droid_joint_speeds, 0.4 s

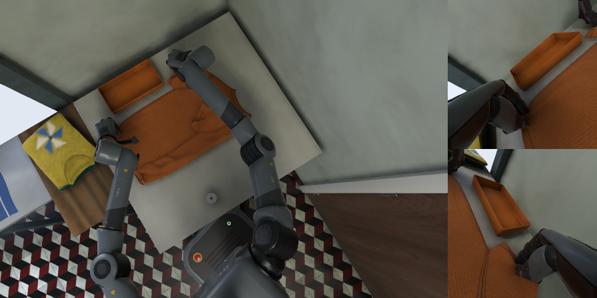R joints 43 44 -14 55 58 -62 -20, 718 -443 798, 0 -1 -100, 96 27 0, 2, tips 16 37 124, 24 54 126, 6 55 125, -13 53 121. L joints 74 8 -73 49 48 -51 48, 724 -107 798, 1 -1 -100, -95 31 -1, 2, tips 16 -37 124, 24 -56 125, 6 -56 125, -13 -56 121. Torso joints 557. Base. Camera 269 -220 2049, 9 -9 -99, -73 -68 0

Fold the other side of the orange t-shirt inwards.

[-0.02, 0.01, 0.01, 0.03, 0.00, -0.01, 0.01, 1.00, -0.002, 0.005, -0.001, 0.001, -0.004, -0.001, 0.000, -0.010, -0.001, 0.001, -0.009, -0.002, -0.02, 0.03, 0.00, 0.06, -0.02, -0.02, 0.03, 1.00, 0.000, -0.008, -0.001, 0.001, 0.006, 0.000, 0.000, 0.009, -0.001, 0.001, 0.015, 0.000, 0.000, 0.000, 0.000, 0.000]
